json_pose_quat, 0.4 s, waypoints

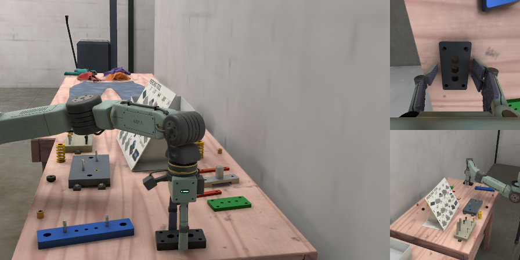R 690 -477 23, 0 0 -100, 25 97 0, 74. Base. Camera 345 -1298 497, 40 88 -25, 91 -40 4
{"arm": {"position": [0.690, -0.477, 0.023], "rotation": [0.000, -0.124, -0.992, -0.002], "gripper": 0.074}, "base": [0.000, 0.000, 0.000]}

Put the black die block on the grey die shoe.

{"arm": {"position": [0.690, -0.477, 0.021], "rotation": [0.000, -0.128, -0.992, -0.002], "gripper": 0.052}, "base": [-0.001, 0.000, 0.000]}
